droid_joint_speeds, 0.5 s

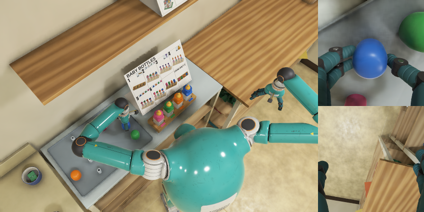R joints 84 146 -58 135 128 -96 -26, 151 -429 281, 0 0 -100, 75 66 0, 126, tips 0 -75 146, 12 74 147, -12 74 147. L joints 68 76 -68 117 -94 80 -130, 389 278 37, -1 0 -100, -99 11 1, 42, tips 0 29 145, 12 -29 146, -12 -31 146. Torso joints 486. Base. Camera -305 346 1453, 46 -18 -87, -34 -94 2

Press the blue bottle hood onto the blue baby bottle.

[0.00, 0.00, 0.00, 0.00, 0.00, 0.00, 0.00, 0.00, 0.000, 0.000, 0.000, 0.000, 0.000, 0.000, 0.000, 0.000, 0.000, 0.37, -0.13, 0.18, -0.02, 0.34, 0.37, 0.31, 0.78, 0.000, 0.000, 0.000, 0.000, 0.000, 0.000, 0.000, 0.000, 0.000, 0.000, 0.000, 0.000, 0.000]
